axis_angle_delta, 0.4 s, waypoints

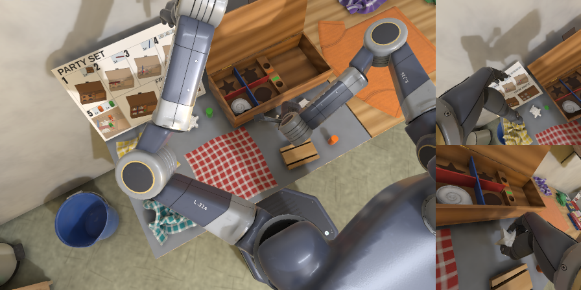R 403 -67 60, 0 0 -100, 73 -68 0, 16, tips 15 25 124, 16 68 125, 6 44 64, -10 41 57, -22 41 52. L 590 152 418, 0 0 -100, -100 0 0, 96, tips 15 12 123, 21 -106 124, 4 -106 125, -13 -107 122, -28 -104 102. Base. Camera 162 301 946, 29 -14 -95, -47 -88 -1

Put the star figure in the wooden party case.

right position: 4.0 1.8 4.2; rotation: -0.62 0.77 -0.17 0.1; gripper: 0.1; thumb: 0.1 1.4 -0.3; index: 0.2 -1.4 -0.4; middle: 0.0 0.1 -0.1; ring: -0.1 0.2 -0.1; little: 0.0 0.1 -0.1
left position: 0.0 0.0 0.0; rotation: 0.33 -0.94 0.03 0.1
base: 0.0 0.0 0.0
